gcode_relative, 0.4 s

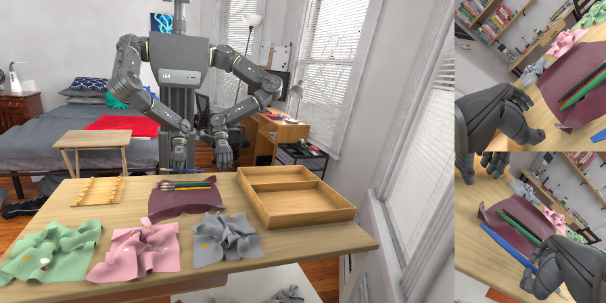R 360 -5 27, 1 0 -100, 99 -15 1, 3, tips 15 27 90, 15 48 91, 6 38 54, -8 35 48, -18 35 44. L 428 153 79, 17 0 -99, -99 0 -17, 44, tips 13 -11 105, 18 -67 105, 3 -68 105, -11 -68 102, -23 -70 91. Base. Camera 1273 -71 499, -89 26 -37, 25 96 8

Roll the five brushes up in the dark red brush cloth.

T1 G91 G1 X15.2 Y0.6 Z4.9 A-0.1 B0.1 C0.5 S0.0
T2 G91 G1 X0.0 Y0.0 Z0.0 A0.0 B0.0 C0.0 S44.1
